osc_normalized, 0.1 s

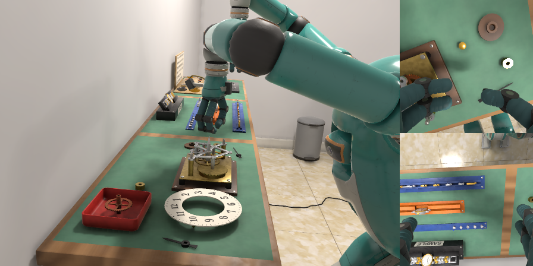R 416 -338 213, 0 0 -100, 0 100 0, 126, tips 0 -75 146, 12 74 147, -12 74 147. L 467 -33 74, -1 -1 -100, -39 -92 2, 33, tips 0 26 129, 12 -24 130, -12 -24 130. Base. Camera 446 903 355, 6 -95 -30, -100 -8 5

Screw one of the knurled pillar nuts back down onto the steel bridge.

[0.000, 0.000, 0.000, 0.000, 0.000, 0.000, -1.00, 0.000, 0.000, 0.000, 0.000, 0.000, 0.000, 0.000, 0.000, 0.000, -0.013, -0.130, -0.060, 0.002, 0.004, 0.261, 0.49, 0.000, 0.000, 0.000, 0.000, 0.000, 0.000, 0.000, 0.000, 0.000, 0.000, 0.000, 0.000]
